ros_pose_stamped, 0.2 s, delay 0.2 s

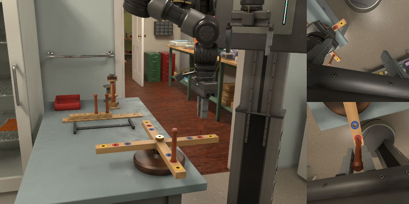R 364 -121 993, 0 0 -100, -71 -70 0, 18. L 317 0 1215, 0 0 -100, 0 100 0, 110. Base. Camera 1265 197 1300, -84 -48 -27, -50 87 1
right_pose: {position: {x: 0.3641, y: -0.1207, z: 0.9933}, orientation: {x: -0.923, y: 0.386, z: 0.000, w: 0.001}}
right_gripper: {position: 0.0179}
left_pose: {position: {x: 0.3172, y: 0.0000, z: 1.2151}, orientation: {x: -0.001, y: 1.000, z: 0.000, w: 0.000}}
left_gripper: {position: 0.1100}
base: {forward: 0.0000, left: 0.0000, turn_left: 0.000}

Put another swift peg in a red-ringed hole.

right_pose: {position: {x: 0.3652, y: -0.1207, z: 0.9902}, orientation: {x: -0.922, y: 0.386, z: -0.002, w: 0.006}}
right_gripper: {position: 0.0000}
left_pose: {position: {x: 0.3173, y: -0.0004, z: 1.2152}, orientation: {x: -0.001, y: 1.000, z: 0.000, w: 0.000}}
